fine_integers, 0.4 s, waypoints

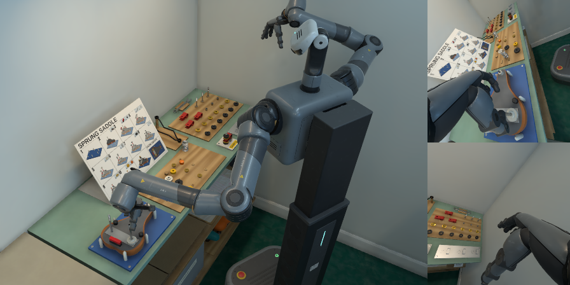R 550 -253 501, 0 0 -100, 100 0 0, 96, tips 17 -13 122, 29 106 123, 6 107 125, -18 107 121. L 168 634 151, -7 10 -99, -85 52 11, 26, tips 17 -17 108, 27 -75 110, 6 -43 75, -13 -40 67. Base. Camera -789 953 1287, 65 -44 -62, -54 -84 3
55036,-25329,50079,-22228,-22198,8,9600,1684,-1271,12193,2906,10596,12349,560,10700,12461,-1797,10679,12108,16770,63431,15098,15248,-27234,-1904,2578,1711,-1699,10808,2654,-7505,10953,560,-4348,7453,-1313,-4050,6661,0,0,0

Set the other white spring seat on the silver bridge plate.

55058,-25343,50066,-22224,-22197,-3,9600,1682,-1266,12195,2905,10593,12351,560,10697,12462,-1797,10676,12109,21334,56025,13273,13144,-28436,-1374,2620,1720,-1737,10809,2603,-7468,10944,560,-4339,7453,-1334,-4053,6614,-2,2,-2
